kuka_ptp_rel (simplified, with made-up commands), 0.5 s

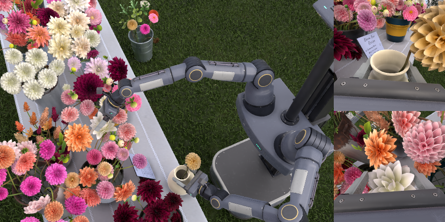R joints 11 70 -3 23 4 38 2, 848 -328 291, 75 10 -65, -22 -90 -39, 98. L joints 38 75 41 92 56 22 30, 581 22 168, 42 -87 -25, -90 -44 0, 73. Torso joints 592. Camera 841 488 1608, -20 -48 -86, -91 41 -1

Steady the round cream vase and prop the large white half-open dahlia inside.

R: PTP_REL {A1 -0.79, A2 2.64, A3 -1.09, A4 -8.66, A5 -0.67, A6 6.33, A7 2.64}
R: GRIP(94.4)
L: GRIP(69.6)
